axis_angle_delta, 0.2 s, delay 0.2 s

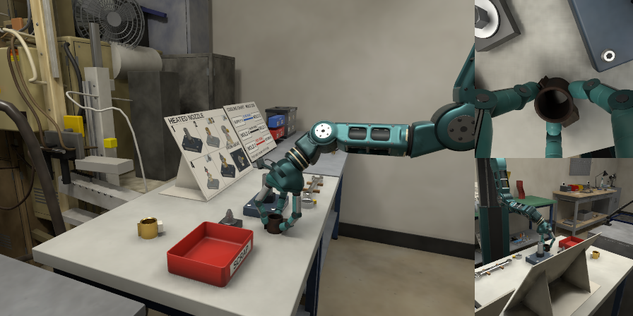R 478 196 32, 18 9 -98, -54 -83 -18, 36, tips 0 -26 152, 23 14 152, -23 13 152. Base. Camera 47 780 369, 68 -70 -24, -72 -70 0

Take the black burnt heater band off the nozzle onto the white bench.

position: 0.1 0.0 0.0; rotation: -0.32 -0.88 0.34 0.1; gripper: 3.8; thumb: 0.0 -0.2 0.0; index: 0.2 0.1 0.0; middle: -0.1 0.1 0.0
base: 0.0 0.0 0.0
